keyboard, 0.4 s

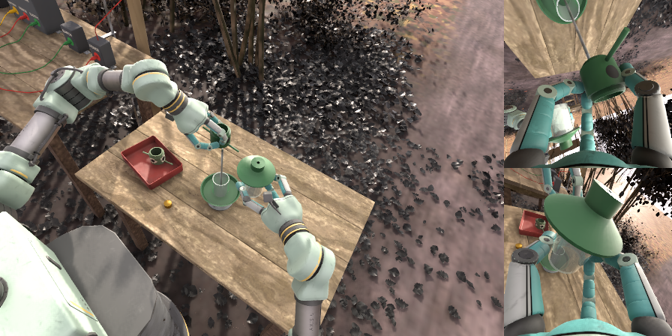R 96 590 406, -32 22 92, 94 0 33, 38, tips 0 -62 151, 8 6 142, -7 6 141. L -26 595 538, 65 76 1, -2 0 100, 42, tips 0 61 152, 10 -8 143, -11 -9 142. Base. Camera 1661, 9 79 60, 99 -11 0

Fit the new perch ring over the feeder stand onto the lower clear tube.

R> x15 L> d3 r1 s5 x15
